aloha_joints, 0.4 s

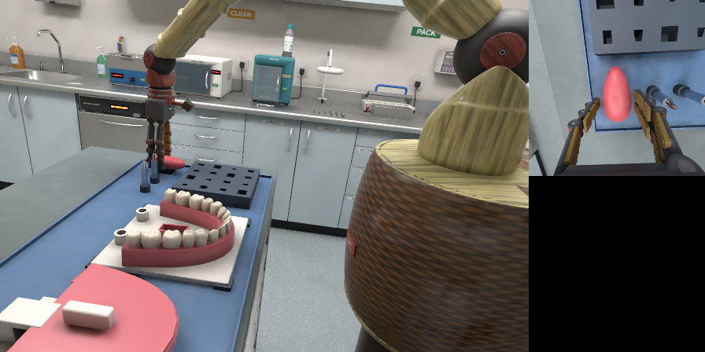R joints 30 53 23 55 0 49 -23, 683 -371 48, 0 1 -100, 11 99 0, 69. Torso joints 348. Base. Camera 415 565 404, -4 -92 -38, -100 0 10
[0.520, 0.920, 0.402, 0.962, 0.005, 0.856, -0.408, 0.52, 0.348, 0.000, 0.000, 0.000]

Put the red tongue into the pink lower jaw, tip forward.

[0.521, 0.918, 0.406, 0.966, 0.007, 0.844, -0.410, 0.19, 0.348, 0.000, 0.000, 0.000]
